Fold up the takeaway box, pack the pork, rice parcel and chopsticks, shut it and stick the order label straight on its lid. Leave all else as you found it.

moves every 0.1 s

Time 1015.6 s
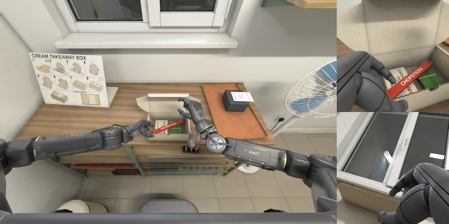C552 R514603340438540568499413550018t513518604i513561605m505536562r492534555l482532550e607594270 L481634328567574501502500400018t513482604i513439605m505464562r492465558l482467550e388580274 E500552

R540505489475500503500 L466480505501491494500e480483478
R540505490475500503500 L459483508501489493500
R540506491475500503500 L456485509501488493500
R541506492475500503500 L455485510501487492500r500500499
R540507494476501504500 L458485514501489492500
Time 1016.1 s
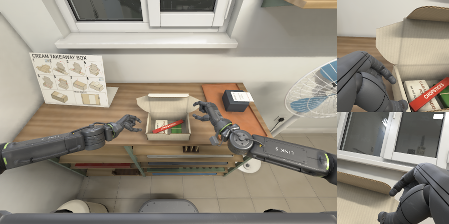C552 R530606337436558551502435576018t513518604i513561605m505536562r492534555l482532550e620580261 L465627332573567513517500401018t513482604i513439605m505464562r492466556l482467550e380574264 E500552

R538507498476502506500 L463485519501491493500
R535508504477504509500 L469486526502493493500
R532510510478506511500 L476487531502496493500
R529510515480507513500 L480488534502497494500
R527511518481508514500 L483488535502498494500
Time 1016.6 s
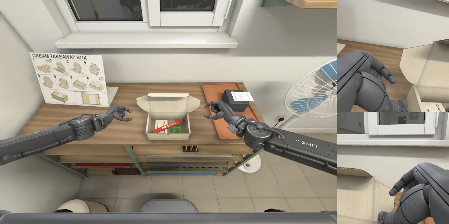C552 R543610339430562536515462592018t513518604i513561605m505536562r492534555l482532550e625571256 L455622344578560519524500403018t513482604i513439605m505464562r492466556l482467550e378570261 E500552

R525511520482509514500 L484488536502499494500
R524511521483509515500 L484488536502499494500
R522512522483510515500 L488488534502499494500
R519512524482510515500 L494489532502499495500
R508511525485509513500e493498522 L504491525501499496500
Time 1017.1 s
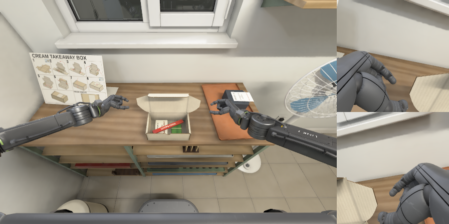C552 R551615348422554531531491595018t513518604i513561605m505536562r492534555l482532550e625570258 L450618357582553521525500403018t513482604i513439605m505464562r492466556l482467550e380569267 E500552

R491508527489506509500e488503530 L514494516
R482504523 L518497507
R483502514497502502500
R491500506 L507499500
R496499501
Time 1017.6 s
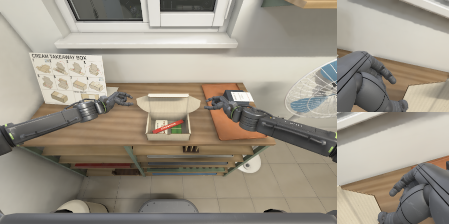C552 R547616355420552531536500593018t513518604i513561605m505536562r492534555l482532550e621571266 L455617360583552522526500403018t513482604i513439605m505464562r492466556l482467550e383570271 E500552

hold
hold
L500500499
hold
hold
L500500498
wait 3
R489501503 L510501501
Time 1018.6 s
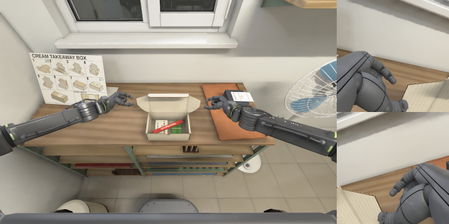C552 R547616355420552531536500593018t513518604i513561605m505536562r492534555l482532550e621572267 L455617360583552522526500403018t513482604i513439605m505464562r492466556l482467550e383571271 E500552

R477502508 L521502503e510507513
R468503511 L530503505
R466504513 L532503505
R474503509 L524502504
L514500501
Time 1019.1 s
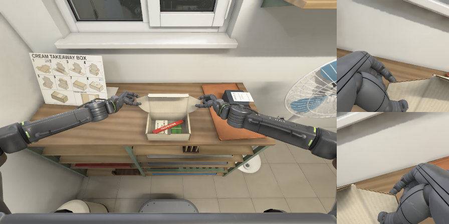C552 R536618359420552530536500593018t513518604i513561605m505536562r492534555l482532550e615576274 L465618362583552522526500403018t513482604i513439605m505464562r492466556l482467550e387574276 E500552

hold
hold
L501499499500501500500
hold
hold
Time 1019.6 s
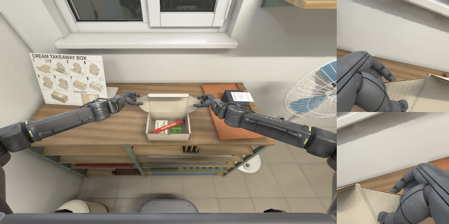C552 R535618360420552531536500593018t513518604i513561605m505536562r492534555l482532550e614577275 L466618362583552521525500403018t513482604i513439605m505464562r492466556l482467550e387575277 E500552

Rm500500501
Rt500502500i500497500 Lt500498500i500502500
Rt500505500i500495500 Lt500496500i500504500
Li500504500
Rt500504500i500495500 Lt500496500i500504500
Rt500504500i500495500 Li500504500
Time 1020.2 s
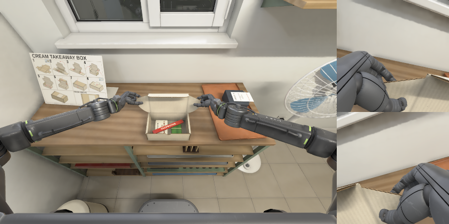C552 R535618360420552531536500593011t513523604i513556605m506536562r492534555l482532550e614577275 L466618362583552521525500403012t513478604i513443605m505463562r492466556l482467550e387574277 E500552

Ri500495500 Lt500497500i500504500
Rt500504500i501495500 Lt499497500i500504500
Rt500504500i501495500 Lt499497500i500504500
Rt500504500i501495500 Lt499497500i500504500
Rt499504500i500496500 Lt500497500i500505500
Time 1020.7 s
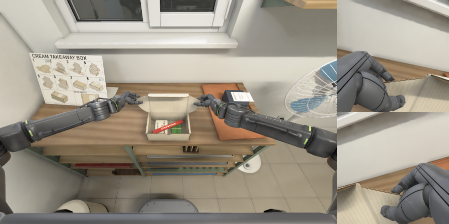C552 R535618360420552531536500593002t513528604i514549606m506536562r492534555l482532550e614577275 L466618362583552521525500403005t512474604i513449605m505463562r492466556l482467550e388574277 E500552

Rt500504500i500500499 Lt500496500i500505500
Rt500504500i500500499 Lt500496500i500505500
Rt500504500 Lt500496500i500500499
Rt500504500 Lt500496500i500500499
Rt500501500i500499500 Lt500496500
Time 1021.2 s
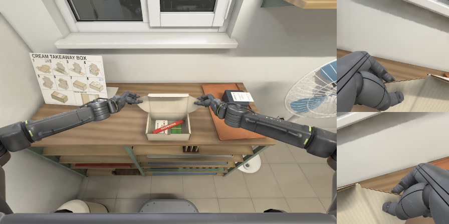C552 R535618360420552531536500593000t513534605i513550605m506536562r492534555l482532550e614577275 L466618362583552521525500403000t512468604i513451605m505464562r492466556l482467550e387574277 E500552

Rt501504498i501494498m500500499r500500499l500501499 Lt500496500
Rt501508496i502489496m500500497r500500497l501501498 Lt500496500
Rt501510495i502488495 Lt500499499i500503499
Rt500507497i501492497m500500497l501500498 Lt501495498i501508498m500500499r500500498l500500499
Rt500505498i500495498m500500497r500500498l500500498 Lt501491496i502512496m500500497l501500498
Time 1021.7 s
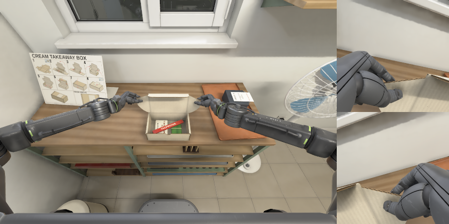C552 R535618360420552531536500593000t513536603i514547604m506536559r492534553l483533548e614577275 L466618362583552521525500403000t513465604i513451605m505464562r492466555l482467550e387574277 E500552

Rt500504499i500497499r500500498l500500498 Lt501492497i502509497r500500497
Rm500500497r500500498l500500498 Lt501492497i502509497m500500497l501500498
Ri501496499r500500498 Lt501496499i501505499m500500497r500500498l500500498
Rm500501498l500501499 Li500505498r500500498l500500498
R500499498500501500500 L500499497500498500500m500500497r500500498l500500498
R497498493500507500500 L502499492500492500500r500500498
